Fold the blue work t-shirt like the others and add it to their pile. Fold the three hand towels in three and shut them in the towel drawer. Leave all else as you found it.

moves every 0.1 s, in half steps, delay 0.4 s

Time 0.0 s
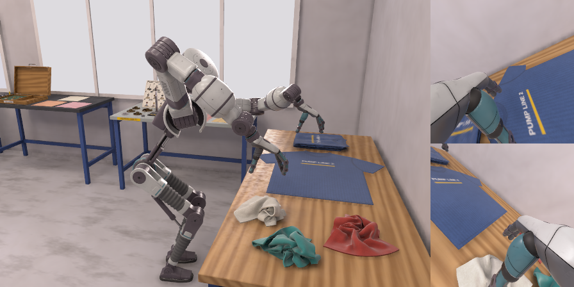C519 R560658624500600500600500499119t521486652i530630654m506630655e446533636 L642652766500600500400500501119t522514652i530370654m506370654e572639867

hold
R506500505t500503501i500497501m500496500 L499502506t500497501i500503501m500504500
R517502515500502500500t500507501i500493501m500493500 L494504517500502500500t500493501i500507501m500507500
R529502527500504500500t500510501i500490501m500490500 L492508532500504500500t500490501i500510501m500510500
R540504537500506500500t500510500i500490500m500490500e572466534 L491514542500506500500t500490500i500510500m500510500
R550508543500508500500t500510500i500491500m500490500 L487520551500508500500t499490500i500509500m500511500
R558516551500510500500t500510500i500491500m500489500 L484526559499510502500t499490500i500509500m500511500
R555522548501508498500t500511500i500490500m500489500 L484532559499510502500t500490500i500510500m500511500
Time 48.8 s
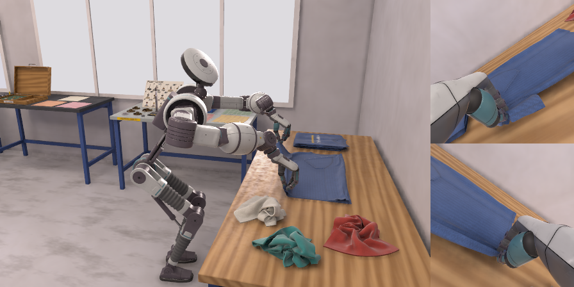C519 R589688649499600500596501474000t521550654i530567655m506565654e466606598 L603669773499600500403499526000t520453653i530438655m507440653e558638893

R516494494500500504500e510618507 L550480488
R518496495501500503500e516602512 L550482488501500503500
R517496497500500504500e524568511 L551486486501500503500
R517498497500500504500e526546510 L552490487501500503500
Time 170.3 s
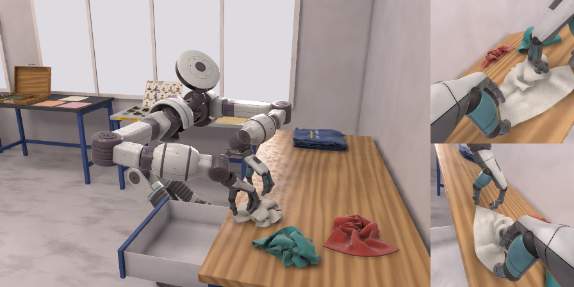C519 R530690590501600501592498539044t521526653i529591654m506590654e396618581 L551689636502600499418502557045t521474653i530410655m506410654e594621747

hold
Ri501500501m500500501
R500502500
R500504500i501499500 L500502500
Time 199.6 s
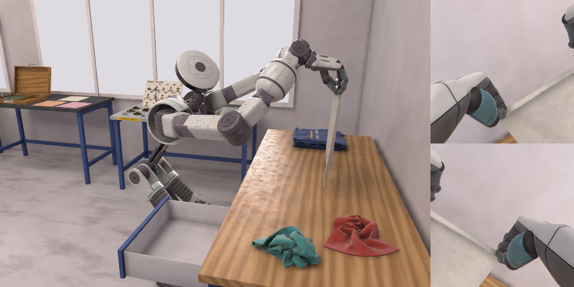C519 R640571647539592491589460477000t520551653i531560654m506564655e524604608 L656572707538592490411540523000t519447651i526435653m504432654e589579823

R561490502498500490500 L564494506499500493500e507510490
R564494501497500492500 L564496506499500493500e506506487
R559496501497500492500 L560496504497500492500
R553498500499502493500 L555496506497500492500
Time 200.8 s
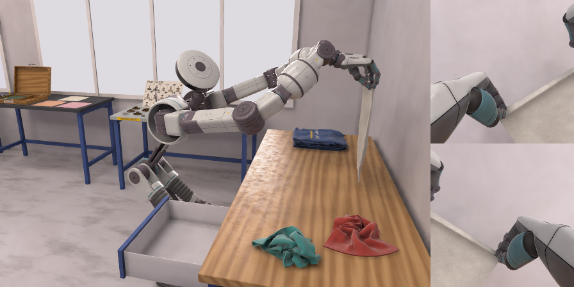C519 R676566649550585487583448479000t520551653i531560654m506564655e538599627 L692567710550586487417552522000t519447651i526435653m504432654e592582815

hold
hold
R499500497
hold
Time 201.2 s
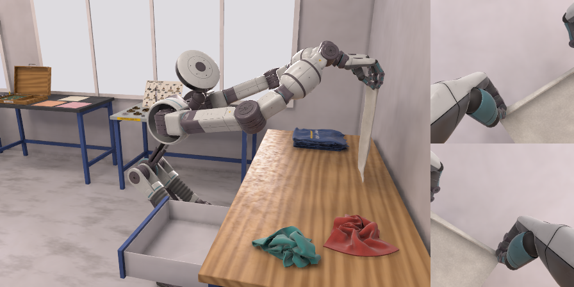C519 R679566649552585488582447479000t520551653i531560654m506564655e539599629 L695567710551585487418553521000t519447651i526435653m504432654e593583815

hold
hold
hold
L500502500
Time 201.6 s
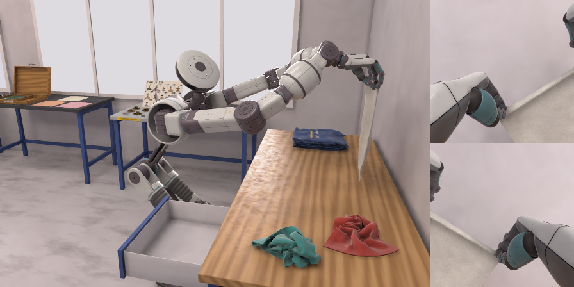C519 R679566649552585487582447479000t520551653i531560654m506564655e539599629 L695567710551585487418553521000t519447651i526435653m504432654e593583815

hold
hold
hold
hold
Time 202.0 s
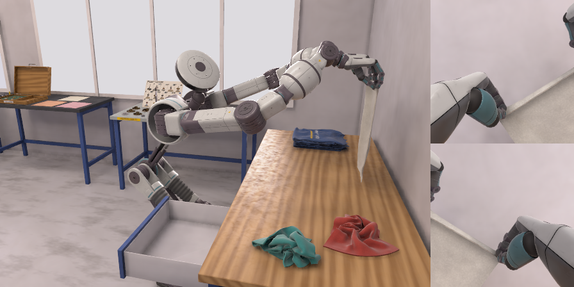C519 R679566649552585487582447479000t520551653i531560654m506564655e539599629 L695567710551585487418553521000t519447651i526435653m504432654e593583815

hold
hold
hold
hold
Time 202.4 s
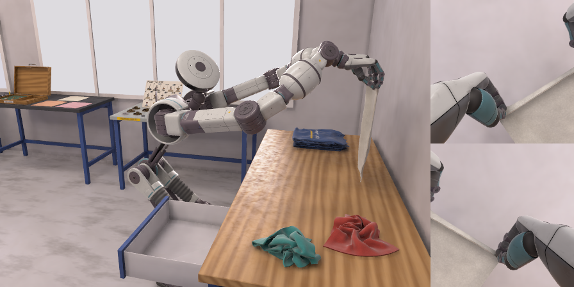C519 R679566649552585487582447479000t520551653i531560654m506564655e539599629 L695567710551585487418553521000t519447651i526435653m504432654e593583815

hold
hold
hold
hold
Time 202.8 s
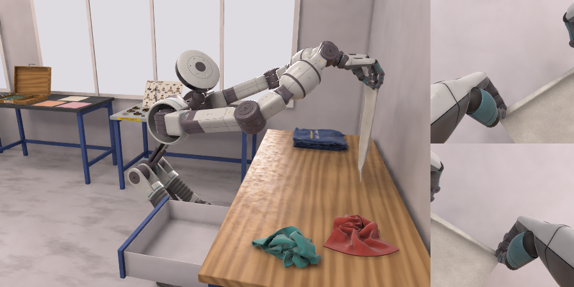C519 R679566649552585487582447479000t520551653i531560654m506564655e539599629 L695567710551585487418553521000t519447651i526435653m504432654e593583815

hold
hold
R499508497 L500510500
R498516499500502500500 L498520499
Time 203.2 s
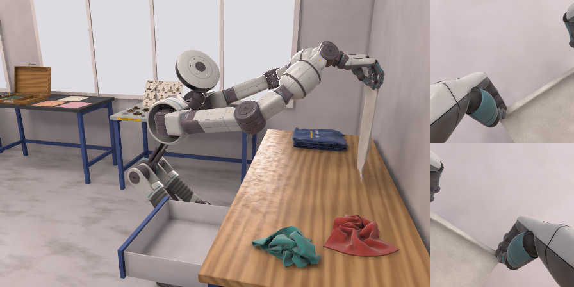C519 R679566649552585487582447479000t520551653i531560654m506564655e539599629 L695567710551585487418553521000t519447651i526435653m504432654e593583815

R500524500499502502500 L499532497e499508511
R500530500 L499542497499502502500
R501540498 L498550499
R498546499501502503500 L496558498501500503500
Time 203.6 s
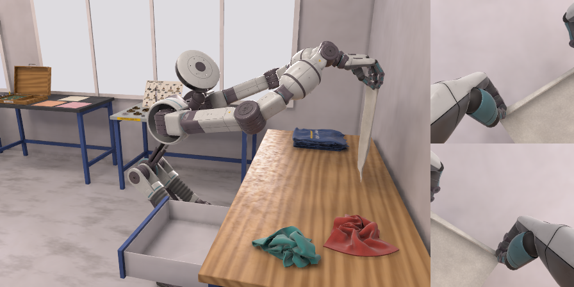C519 R679567649552585487582447479000t520551653i531560654m506564655e539600628 L695568710552585487418553521000t519447651i526435653m504432654e593584815

R490550502502502505500e494524484 L489558499502500505500
R480552504501500507500e487524476 L479554503501500507500
R471550506501500507500e484528473 L468548507501500507500
R463546509501500507500 L461548508501500507500e496514527
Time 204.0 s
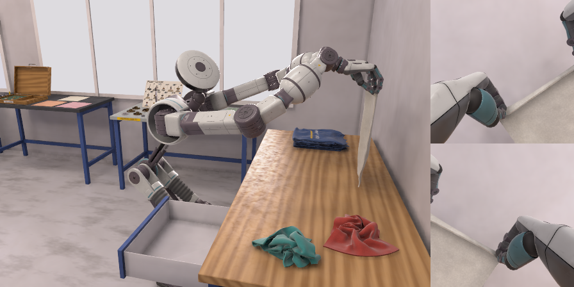C519 R679575649551585487582447478000t520551653i531560654m506564655e539605626 L694577709551585487418552521000t519447651i526435653m504432654e593588818

R460546510501500507500 L462548511501500507500e493510530
R460544510502500505500 L462544511502500505500
R460546510501500507500 L462542511502500505500
R458538509501500507500 L461538508502500505500
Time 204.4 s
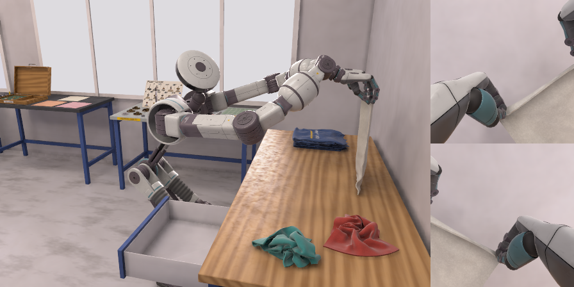C519 R674586650547587487584451477000t520551653i531560654m506564655e536611620 L689589710547587488415549522000t519447651i526435653m504432654e593592824

R456538510502498505500 L457538511502500505500
R455538512502498505500 L455538512501500507500
R455538512503500508500e478518476 L456538510501500507500e493508525
R455538512e480516477 L457538511502500505500e493504525
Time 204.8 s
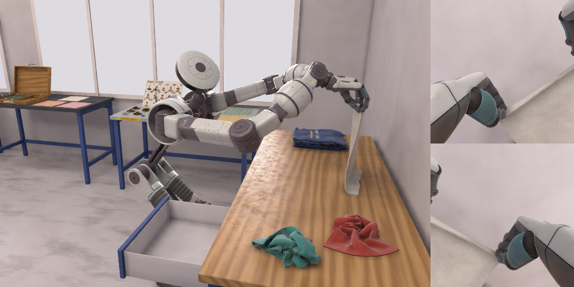C519 R665596653544589487586454477000t520551653i531560654m506564655e532618615 L681599713544589488414546522000t519447651i526435653m504432654e592595830

R456538510502500505500e481520480 L457538511502500505500
R458542509501500507500e483522483 L457542511503500508500
R458538509501500507500e482518483 L460540510
R457540511501500507500e480520482 L460540510502500505500
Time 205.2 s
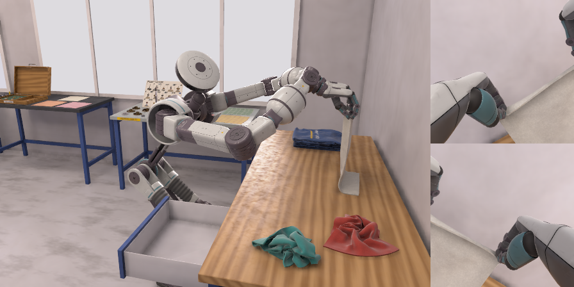C519 R656603655541590489587457477000t520551653i531560654m506564655e528623610 L672606715541590489412543522000t519447651i526435653m504432654e590597834

R457540511501500507500 L459538512501500507500
R457540511501500507500 L458538509501500507500
R458540509503500508500 L458540509503500508500
R458540509503500508500 L457540511
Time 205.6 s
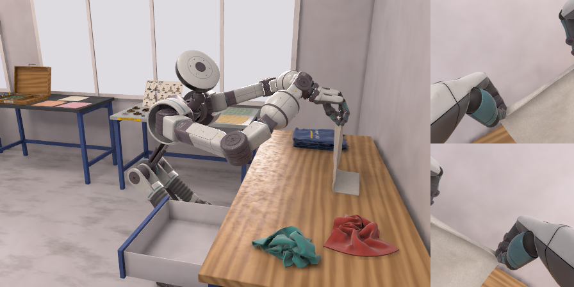C519 R646612658538592490589460477000t520551653i531560654m506564655e523628606 L663615717538592490411540523000t519447651i526435653m504432654e589600839

R459540512501500507500 L457538511502500505500
R457540511501500507500e480516486 L459538512501500507500e491506515
R457538511502500505500e480514486 L460538510501500507500
R457540511502500505500e480516486 L458538509502500505500
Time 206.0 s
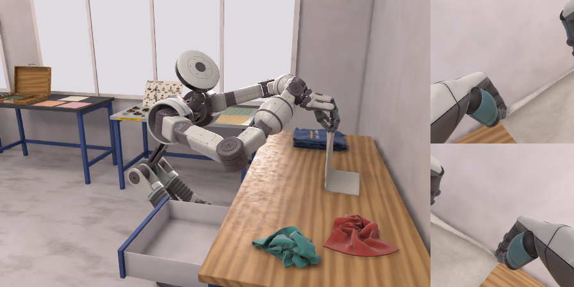C519 R636622660534594491591465476000t520551653i531560654m506564655e518634602 L652625720534594491409535523000t519447651i526435653m504432654e587604845

R458542509501500507500 L457540511504500506500
R458538509501500507500 L457538511503500508500
R457538511501500507500 L457538511501500507500
R456538510501500507500 L457538511502500505500
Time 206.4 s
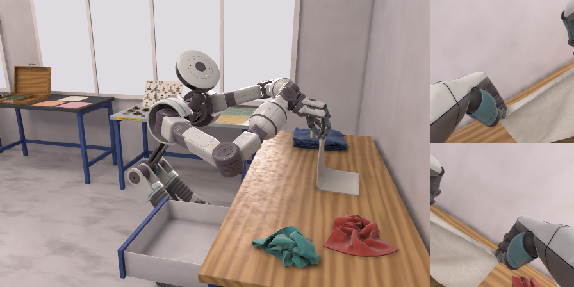C519 R626631663530595492592469476000t520551653i531560654m506564654e513638598 L643634722530595492408531523000t519447651i526435653m504432654e585606848

R456536510502500505500 L457538511502500505500e494506513
R456538510501500507500 L457538511501500507500e492502512
R457536511501500507500 L457536511503500508500
R457538511503500508500 L457536511503500508500
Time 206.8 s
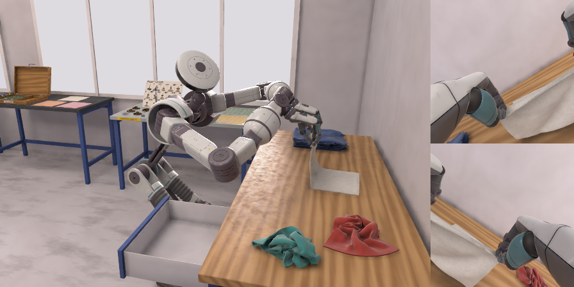C519 R617640666526596493593473476000t520551653i531560654m506564654e508643596 L633642725526596493407527524000t519447651i526435653m504432654e584609851

R456538510503500508500 L456536510503500508500
R455536512501500507500e482510492 L456536510503500508500
R455536512500500509500e484508492 L457536511501500507500
R455536512502500510500e484512492 L457536511501500507500
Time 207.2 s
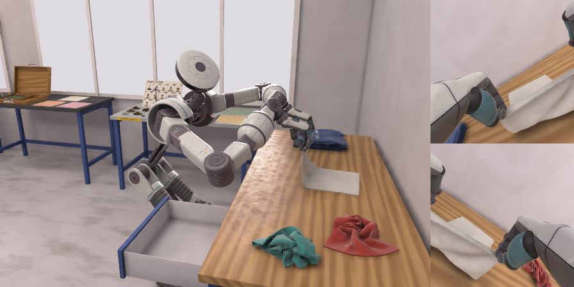C519 R607648668522597494594477475000t520551653i531560654m506564654e504647594 L623651727522597494406523524000t519447651i526435653m504432654e582611854

R455536512503500508500 L456536510503502508500
R456536510501500507500 L456536510503500508500
R456536510501500507500 L457534511503500508500e496504509
R456536510503500508500 L457534511503500508500e497502507
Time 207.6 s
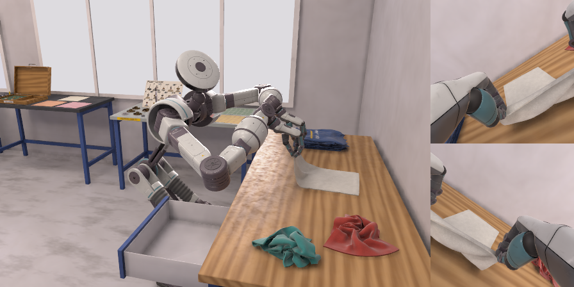C519 R597656671517598495595482475000t520551653i531560654m506564654e499650592 L614659730517598495405518524000t519447651i526435653m504432654e581614856

R455536512502500510500 L456534510503500508500
R457536511502500510500 L457536511502500510500
R463534509502500510500 L464532510502500510500
R467530509502500510500 L467528509502500510500
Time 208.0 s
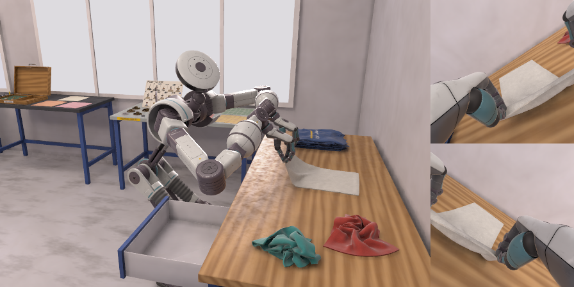C519 R587664673512599497596487475000t520551653i531560654m506564654e495654591 L604666732512599497404512525000t519447651i526435653m504432654e580615857

R472524507502500510500 L472522507503500508500
R477520507501500507500 L478518505503500508500
R482514505500500504500 L483514503
R488510503500500504500 L488510503501500503500
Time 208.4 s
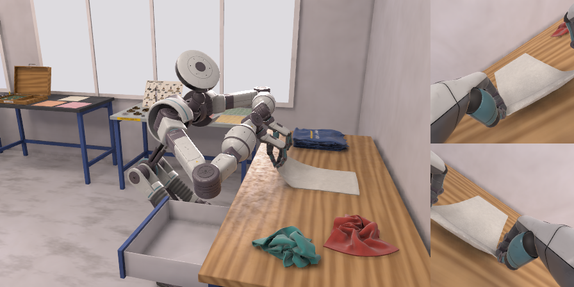C519 R577672676506600498597494475000t520551653i531560654m506564654e492658590 L595674735506600498403506525000t519447651i526435653m504432654e580618858

L493504501501500503500
hold
hold
hold
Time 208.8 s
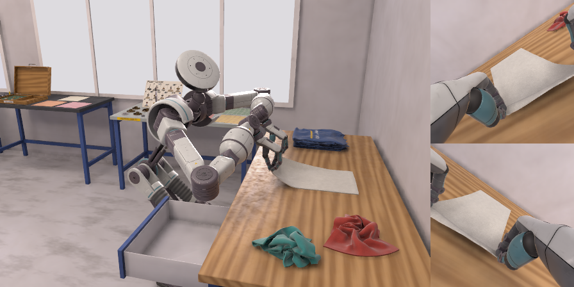C519 R573676677501600499597498474000t520551653i531560654m506564654e490660590 L590678736501600500403501525000t519447651i526435653m504432654e580620858

R500500500
hold
hold
R505498498 L506498501
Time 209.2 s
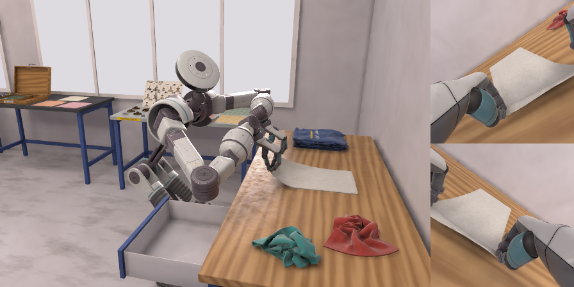C519 R572676677500600499597499474000t520551653i531560654m506564654e490660590 L590678736500600500403500525000t519447651i526435653m504432654e580620858

R512494497502500501500e505490498 L513494500499500502500e497490501
R522490495501500503500 L520492496501500503500
R528486493501500503500 L525490494501500503500
R537486491501500503500 L535488492500500504500
R543486489502500505500 L539488492500500504500
R545486488502500505500 L544490492500500504500
R547486489502500505500 L544492490502500505500
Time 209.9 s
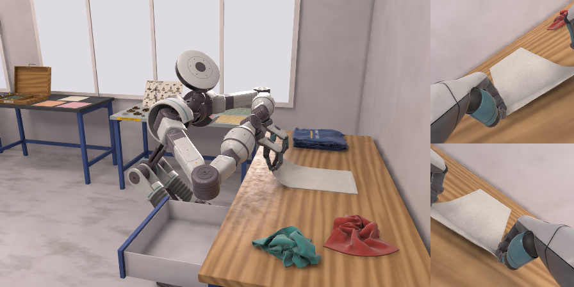C519 R576675676499600500597501475000t520551653i531560654m506564654e493658591 L593676735499600500403499525000t519447651i526435653m504432654e580618858

R547490489502500505500 L544494490502500505500e509492486
R548492487502500505500 L543494489502500505500e509492485
R548492487500500504500 L543494489501500507500e509496485
R548494487500500504500 L544496490501500507500e509496485
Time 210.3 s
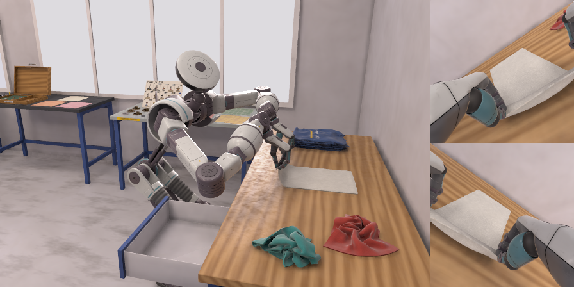C519 R583672674496600501597504475000t520551653i531560654m506564654e497656592 L600674734496600501403496525000t519447651i526435653m504432654e581617857

R547498489502500505500 L544498492502500505500e509494485
R545500488502500505500 L542500491500500504500
R545508488501500507500 L540506490499500506500
R544514490501500507500e524496515 L540514490501500507500m502511495
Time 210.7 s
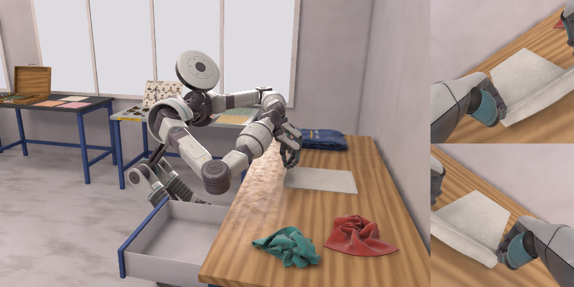C519 R594670672491600502596509475000t520551653i531560654m506564654e503654595 L609673731490600502404490525000t519447651i526435653m504432654e583616853

R544520490501500507500e520496514 L540520490503500508500
R543526489502500505500e519500516 L538522489503500508500
R541530488502500505500 L537524491501500507500
R538532489501500507500 L536526493501500507500
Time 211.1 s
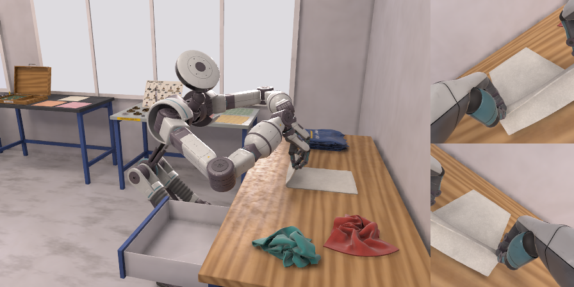C519 R604670669485599504596515475000t520551653i531560654m506564654e508653599 L618673729485599503404485525000t519447651i526435653m504432654e585616850

R537532491501500507500 L534526494501500507500
R537532491502500505500 L532528493502500505500
R535532492504500506500 L530530492501500507500e511504476
R531534490503500508500 L529530494501498507500
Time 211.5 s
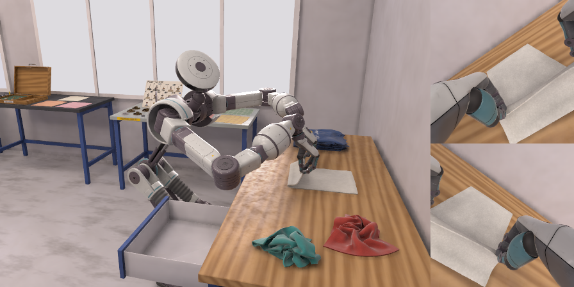C519 R613676667479598505595521475000t520551653i531560654m506564654e513653602 L626678727479598505406478525000t519447651i526435653m504432654e588617845

R528534493501500507500 L527526495502500505500
R522532495500500504500 L521528497502500505500
R517526497500500504500 L517524497502500505500
R514522498 L512520497500500504500
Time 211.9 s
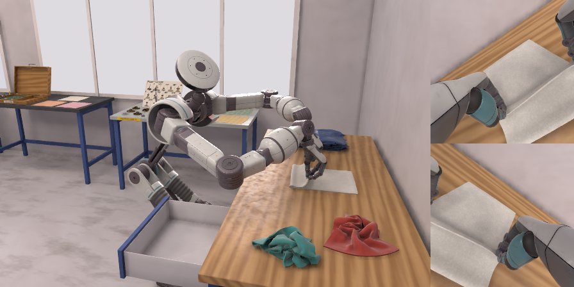C519 R621683665473596507593528476000t520551653i531560654m506564654e518654607 L633684725473596507407472525000t519447651i526435653m504432654e591620840

R510518498501500503500 L510514498
R507512499 L506510501499500502500
hold
R501502498 L500502500
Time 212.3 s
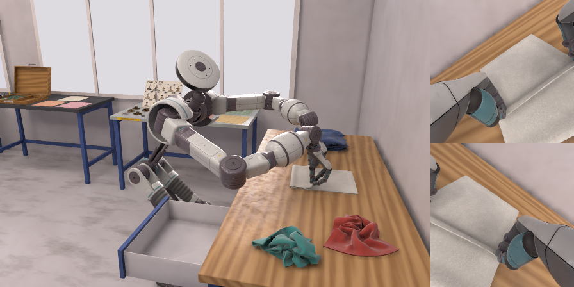C519 R626690664468594508591533477000t520551653i531560654m506564654e522656611 L638691724468594508409467524000t519447651i526435653m504432654e593622835

hold
R500500500
Lt506472487i503518492
Rt504520491i499493497m501498497 Lt504484493i503510495m502504497
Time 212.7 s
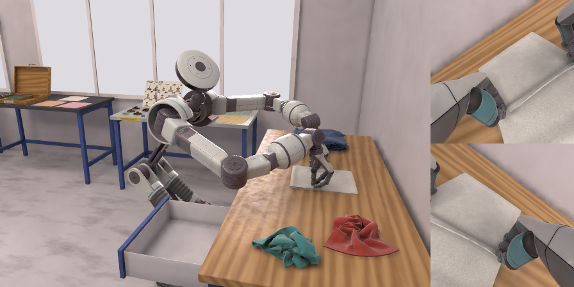C519 R627692663467594509591534477000t520551653i531560654m506564654e522657612 L639692724466594508409465524000t519447651i526435653m504432654e593623835

Rt502496498i499511500m500513499 Lt502508501i500490501m501490500
Rt501479501i500522501m500522501 Lt500526503i499479502m501481500
Rt501473502i500520500m500518501 Lt500529503i500483501m500483500
Rt500482502i499518501m500512501 Lt500519501i499480500m500486500
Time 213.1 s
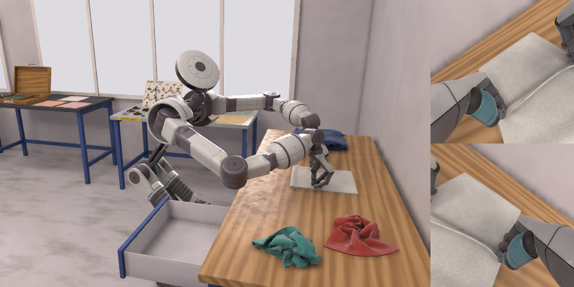C519 R627692663467594509591534477000t520551653i531560654m506564654e522657612 L639692724466594508409466524000t521446651i532437653m505432654e593623835

Ri499509500 Lt500506499i499491500m500495500
Li499497501m500499501
Lt500499500m500502500
hold
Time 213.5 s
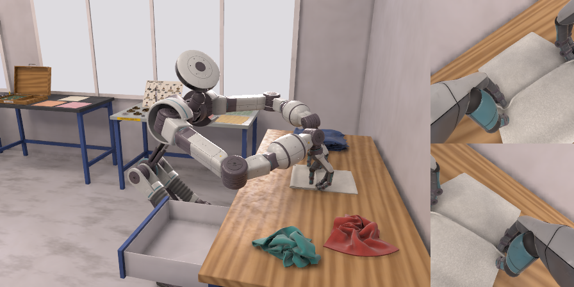C519 R627692663467594509591534477032t522530653i531581655m506585654e522657612 L639692724466594508409466524035t521471654i531418654m506414654e593623835

Lm500501500
R503498499 L503500499
R505498498 L505498498
R507498499 L505498498
